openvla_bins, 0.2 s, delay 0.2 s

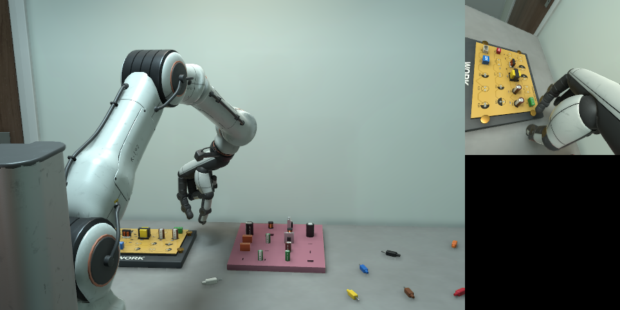R -95 160 1524, 2 97 25, -71 -16 68, 12, tips 29 41 177, 30 90 178, 8 57 91, -14 53 83, -30 54 77. Base. Camera 593, -3 -97 -23

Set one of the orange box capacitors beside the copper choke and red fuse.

154 131 113 129 171 136 21 128 128 128 128 128 128 128 128 128 128 128 128 128 128 128 128 128 128
